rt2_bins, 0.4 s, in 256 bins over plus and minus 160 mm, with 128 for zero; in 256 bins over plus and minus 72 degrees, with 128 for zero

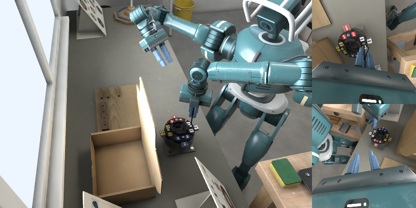R 337 -275 277, 0 71 -70, 100 0 0, 28. L 407 -75 171, 0 1 -100, -47 88 1, 5. Base. Camera 985 250 878, -52 -47 -71, -68 74 2

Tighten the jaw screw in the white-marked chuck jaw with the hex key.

0 128 128 128 128 128 128 191 129 128 123 128 128 128 255 128 128 128
